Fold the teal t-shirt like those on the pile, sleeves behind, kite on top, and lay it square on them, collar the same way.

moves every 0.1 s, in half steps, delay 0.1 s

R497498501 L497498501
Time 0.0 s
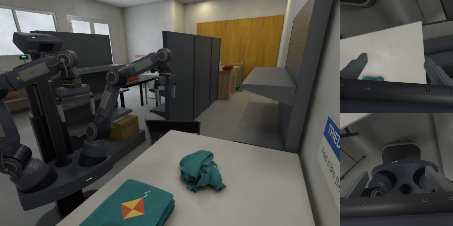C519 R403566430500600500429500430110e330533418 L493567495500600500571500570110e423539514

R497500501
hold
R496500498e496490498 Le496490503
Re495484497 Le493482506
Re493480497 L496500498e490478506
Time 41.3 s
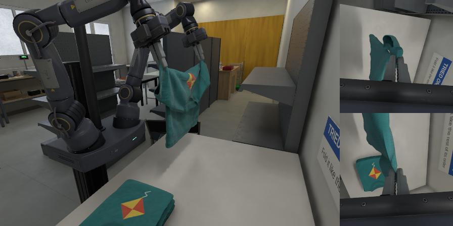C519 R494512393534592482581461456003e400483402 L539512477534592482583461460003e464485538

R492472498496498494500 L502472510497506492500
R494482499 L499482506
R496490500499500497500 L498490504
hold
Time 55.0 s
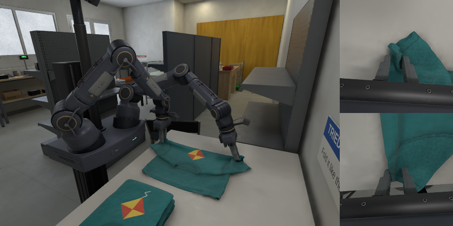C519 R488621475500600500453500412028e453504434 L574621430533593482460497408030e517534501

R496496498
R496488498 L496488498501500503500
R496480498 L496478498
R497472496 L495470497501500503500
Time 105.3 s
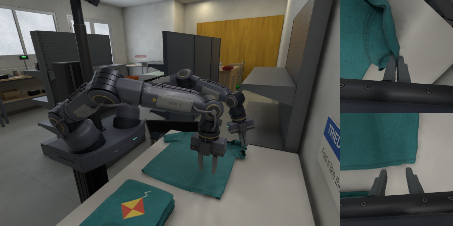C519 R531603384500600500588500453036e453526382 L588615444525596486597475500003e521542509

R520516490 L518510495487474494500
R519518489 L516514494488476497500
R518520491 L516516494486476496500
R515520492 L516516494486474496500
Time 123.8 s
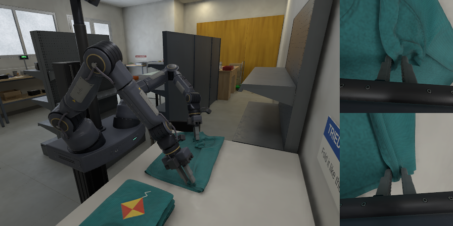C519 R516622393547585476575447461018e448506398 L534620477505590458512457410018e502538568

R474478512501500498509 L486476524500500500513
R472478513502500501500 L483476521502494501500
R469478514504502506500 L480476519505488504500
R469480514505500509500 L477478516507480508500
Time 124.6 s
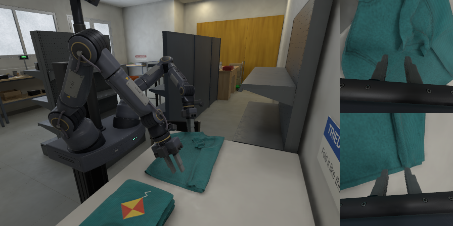C519 R505614399539590480579456458031e438498399 L526612484507594465533465412031e494526570

R471486515506500512500 L472486502511472510500
R470486512507502512500 L471486504509472509500
R470486512507502512500 L471486504508474511500
R469486514506500512500 L471484504508474511500
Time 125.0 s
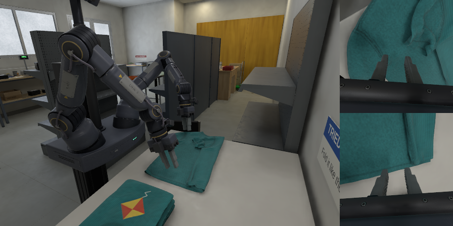C519 R499611402531594484583465456031e433496395 L521610485506596473553474419031e492517565

R471486515506500512500 L471486504511474510500
R472488513506500512500 L471488504511472510500
R472492513506500510500 L472490502509474509500
R472494513505500509500 L471494504507472508500
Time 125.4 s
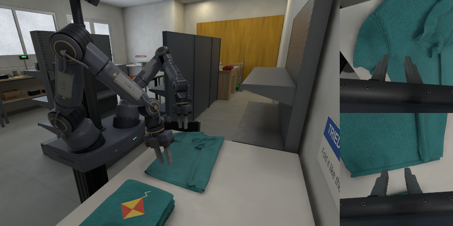C519 R493608405523597488585474455031e429495393 L515607486503598482570485431031e490510561

R474498512503500508500 L471498504505472504500
R477502511503500508500 L471502504505472504500
R477502511506500507500 L471504504505470504500e495488487
R477502511506500507500 L472504502505470503500e497490488
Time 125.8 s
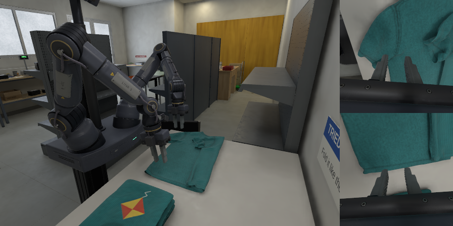C519 R488608408517598491587481454031e427495392 L509607487503599486584490446031e487506557

R475504510504500506500 L471504504505470503500
R475504510503500508500 L471504504505472503500
R477504511503500508500 L471504504505472503500
R477504511504500506500 L471504504505470504500
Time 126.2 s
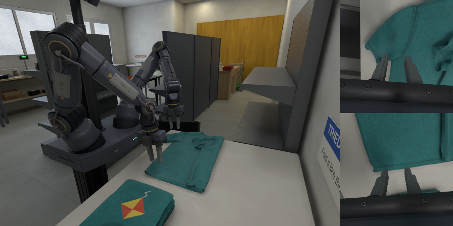C519 R483609410512599494587487453031e426495391 L504608488503600491594494466031e486503554

R476504513506500507500 L470504503505470504500
R476502513506500507500 L469504505505470503500
R477502511503500508500 L471504504505470503500
R477502511503500508500 L471504504505470504500
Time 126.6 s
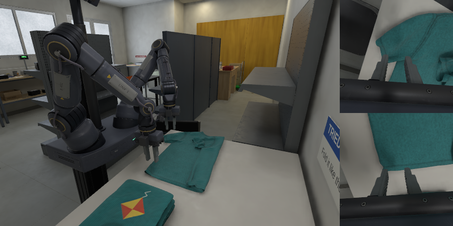C519 R478610413506600497588493453031e426495390 L498609489502600495599497488031e485500550

R478504509504500506500 L473504505505472504500
R480504508504500506500 L476504504505476503500
R483502508502500505500 L479504503504480502500
R486500507503500504500 L483502503502484501500
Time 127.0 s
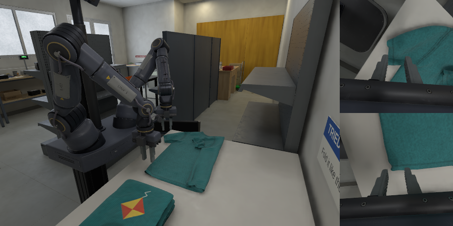C519 R474611415501600499588499453031e426495390 L492611490500600499600500509031e485498547

R488500506 L486500502502490501500
L491500500
R497500501
hold
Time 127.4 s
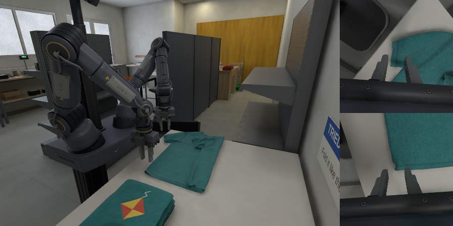C519 R473611416500600500588500453031e426495390 L491611490500600500599500514031e485498546

hold
R497504501 L497504501
R497508501 L497508501
R500514500499500502500 L497514501
R500520500 L497520501
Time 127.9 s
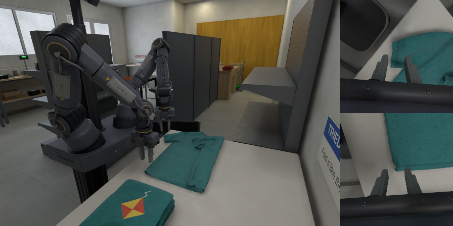C519 R473612416500600500588500453031e426496390 L490612490500600500599500514031e486499546

R498526499 L499526502500498500500e529522498
R497528501 L499528502
R497528501 L499530502
R498528499 L497530501
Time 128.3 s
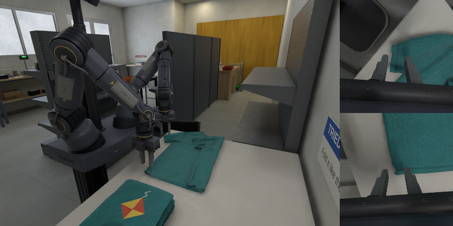C519 R473618416499600500588501453031e431498390 L491617490500600500599500514031e492503545

R500524500 L497524501
R497520501 L497520501
R497514501 L497514501
R498510499 L497508501
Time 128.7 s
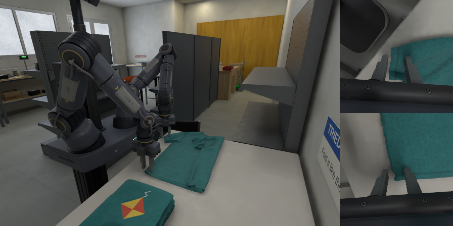C519 R473623416499600500588501453031e435501390 L491623490500600500599500514031e497507543

hold
hold
hold
hold
L500500500
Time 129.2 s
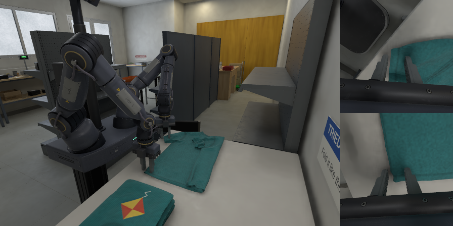C519 R473625416499600500588500453031e437501390 L490624491500600500599500514031e498508543

R497500501
L497502501
R499502502
L498502499
R498502499
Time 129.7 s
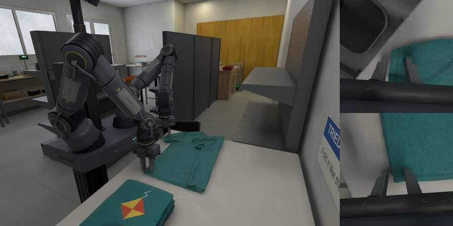C519 R473625416499600500588501453031e437502390 L490625491500600500599500514031e499508543

R498502499
R498502499 L497502501
R498502499
hold
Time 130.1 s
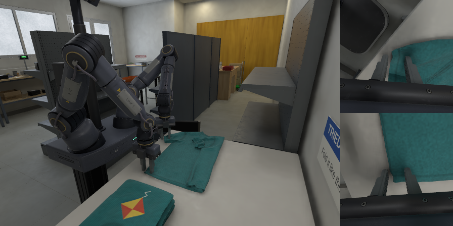C519 R473625416500600500588500453031e437502390 L490625491500600500599500514031e499509542

R497502501
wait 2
R498502499500498500495 L498500499500500500495
R500502500 L500500500
R501502498500500500491 L502502501499500502491
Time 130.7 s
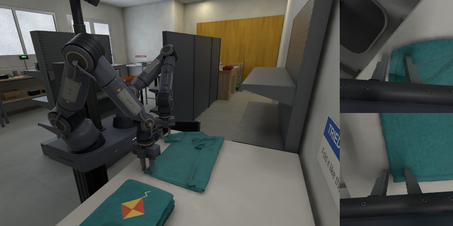C519 R473626416500600500589500454031e437502391 L491625490500600500599500514031e499509542

R501502498 L504502502
R502502496499500502495 L504500502500500500494
R504502497 L504500502
R504502497500500500495 L504502500500500500495
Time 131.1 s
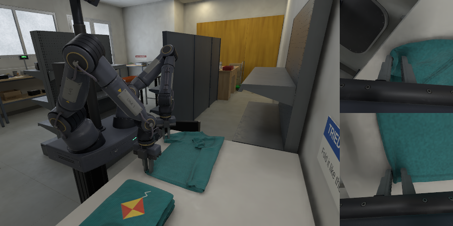C519 R474626415499600499588500453016e438502390 L492625491500600500599500514016e499509543

R504502497 L504502500
R503502499502500501494 L504500502500500500494
R504502497502500501494 L505500503500500500494
R504502495500500500500 L508502502
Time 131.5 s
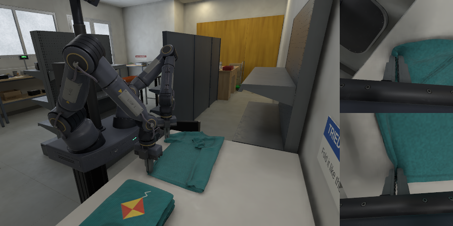C519 R475626415499600500588501453003e438503390 L493625491500600500599500514004e499509543

hold
R501502498
hold
hold
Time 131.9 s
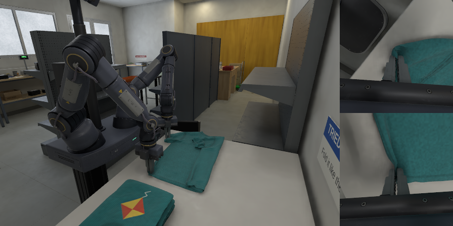C519 R476626415500600500588500453003e438503389 L494625491500600500599500514004e499509544

hold
R498498499 L500492500500502500500
R498494499501500503500 L502484501503506499500
R498490499503500504500 L503476499504510500500
R500486500504500506500 L504470495504514500500
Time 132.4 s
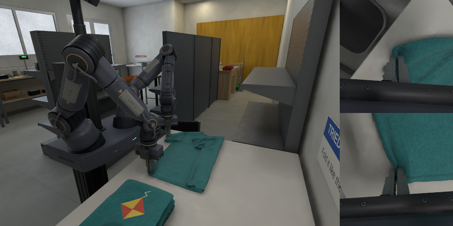C519 R476625414499600500588501453003e438503389 L494624491500600500599500512003e497508544

R503482499504500506500 L507466494505518498500
R504482497504500506500 L509464495507520499500
R504484497505500509500 L514462493509520500500
R506484496505500509500 L518462491506520501500
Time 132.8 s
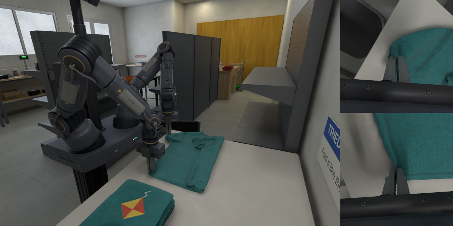C519 R477621414493600503588507453003e436504386 L496616490501600506600499498003e493503543

R508484497506500507500 L520464490506520501500
R506484496504500506500 L522466491507520499500
R509486495503500508500 L526470488507518499500
R509488495505500509500 L527472484506518501500
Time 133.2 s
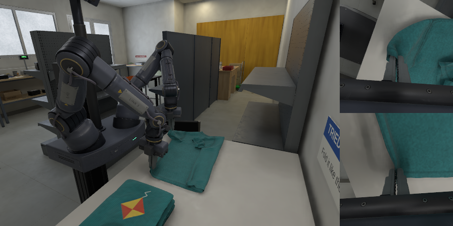C519 R478618413488599506588513454003e436505385 L501609488502599510599500484003e492502543

R512488494506500507500 L532476484506520501500
R512490493504500506500 L532478484507520499500e520514492
R512490493503500508500 L534480485507518499500
R512492494503500508500 L535484483507518499500
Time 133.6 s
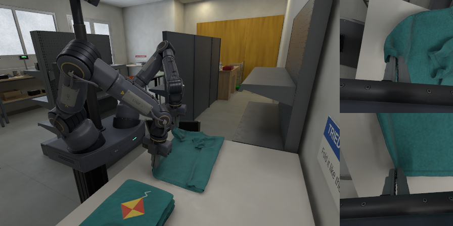C519 R481616412483598509587520454003e437507383 L507604484503599515596501471003e494503541

R512494493504500506500 L537486482505518498500
R512496493504500506500 L535490481504518500500
R512498493504500506500 L535494483505518503500
R512498493504500506500 L537498482506518505500
